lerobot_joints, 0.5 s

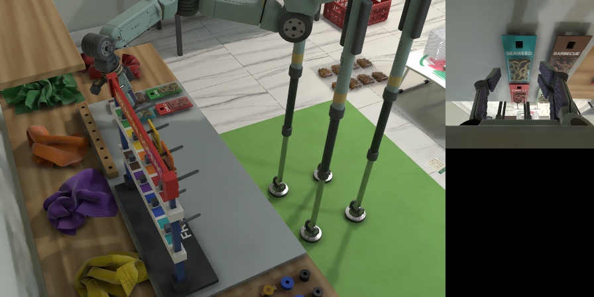R joints 37 100 -97 70 -70 101 31, 783 -28 828, -29 -1 -96, 4 -100 0, 72. Torso joints 601. Base. Camera 1017 1165 1742, -31 -67 -68, -91 41 0
{"j1.pos": 37.1, "j2.pos": 99.8, "j3.pos": -97.1, "j4.pos": 70.1, "j5.pos": -69.9, "j6.pos": 101.3, "j7.pos": 30.6, "grip.pos": 60, "t1.pos": 601.1, "forward.pos": 0.0, "left.pos": 0.0, "turn_left.pos": 0.0}

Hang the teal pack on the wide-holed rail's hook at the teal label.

{"j1.pos": 37.0, "j2.pos": 98.0, "j3.pos": -98.4, "j4.pos": 70.6, "j5.pos": -71.1, "j6.pos": 99.4, "j7.pos": 30.8, "grip.pos": 60, "t1.pos": 601.1, "forward.pos": 0.0, "left.pos": 0.0, "turn_left.pos": 0.0}
